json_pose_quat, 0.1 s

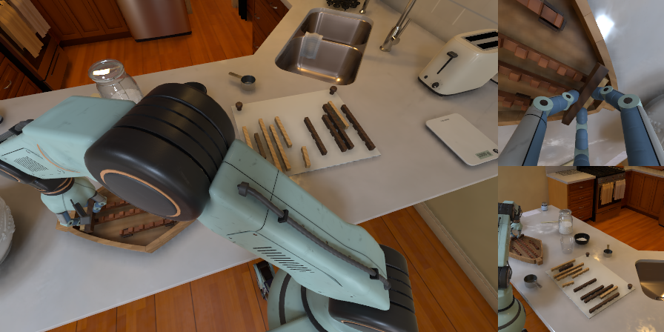R 338 558 68, 2 21 -98, 3 98 21, 24, tips 0 -12 148, 20 13 147, -20 13 147. Base. Camera 37 190 596, 49 -15 -86, -30 -96 0
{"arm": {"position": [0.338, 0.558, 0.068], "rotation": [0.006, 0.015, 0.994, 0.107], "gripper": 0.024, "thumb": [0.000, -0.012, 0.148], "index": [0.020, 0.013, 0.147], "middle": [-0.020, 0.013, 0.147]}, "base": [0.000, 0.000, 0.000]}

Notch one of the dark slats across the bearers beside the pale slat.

{"arm": {"position": [0.338, 0.558, 0.064], "gripper": 0.009, "thumb": [0.000, 0.000, 0.142], "index": [0.017, 0.005, 0.145], "middle": [-0.016, 0.005, 0.144]}}
